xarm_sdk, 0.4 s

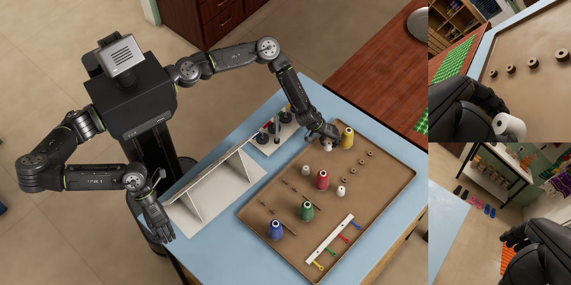R 535 -118 396, 0 0 -100, 100 0 0, 81, tips 13 -10 103, 18 89 104, 3 90 105, -11 90 102, -24 88 86. L 427 615 63, 1 0 -100, -60 -80 0, 23, tips 13 -20 104, 20 -55 106, 5 -55 105, -8 -34 51, -18 -33 47. Base. Camera 1179 -143 1763, -51 18 -84, 49 86 -11
right.set_servo_cartesian([534.7, -117.5, 395.6, -179.9, 0.1, 89.9])
right.set_gripper_position(850)
right.move_thumb(12.5, -10.4, 103.3)
right.move_index(17.7, 89.0, 104.3)
right.move_middle(3.3, 89.6, 105.3)
right.move_ring(-10.5, 89.9, 102.2)
right.move_little(-23.7, 87.8, 85.8)
left.set_servo_cartesian([426.8, 615.4, 63.3, -179.9, -0.3, -36.6])
left.set_gripper_position(240)
left.move_thumb(13.0, -19.8, 104.3)
left.move_index(19.7, -55.2, 105.6)
left.move_middle(5.4, -55.0, 105.4)
left.move_ring(-8.2, -33.9, 51.4)
left.move_little(-17.8, -33.1, 46.8)
base.move(0.0, 0.0, 0.0)

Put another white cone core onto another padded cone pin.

right.set_servo_cartesian([534.1, -117.7, 395.9, -179.9, 0.1, 89.9])
left.set_servo_cartesian([373.5, 602.2, 151.7, -180.0, -0.3, -46.7])
left.set_gripper_position(83)
left.move_thumb(13.5, -32.2, 101.3)
left.move_index(18.9, -49.8, 104.1)
left.move_middle(5.2, -49.8, 103.6)
left.move_ring(-8.2, -33.9, 48.9)
left.move_little(-17.8, -34.2, 44.1)
base.move(0.1, 0.0, 0.0)
